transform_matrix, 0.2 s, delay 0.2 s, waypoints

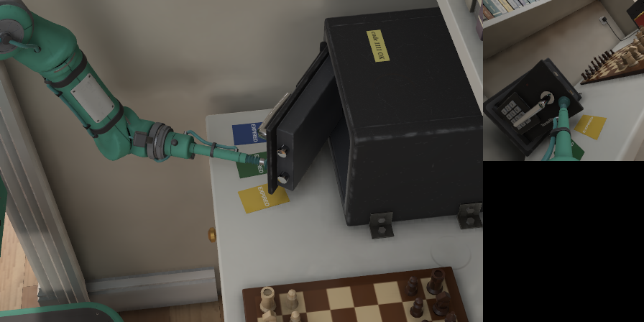R 123 -614 903, -38 -93 1, -80 32 -51, 0. Camera -790 -514 2021, 64 -3 -77, -10 -99 -5
matrix: -0.465 -0.800 -0.380 0.123 0.198 0.324 -0.925 -0.614 0.863 -0.505 0.007 0.903; gripper: 0.000

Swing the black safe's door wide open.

matrix: -0.477 -0.823 -0.310 0.103 0.159 0.265 -0.951 -0.574 0.865 -0.503 0.004 0.917; gripper: 0.040
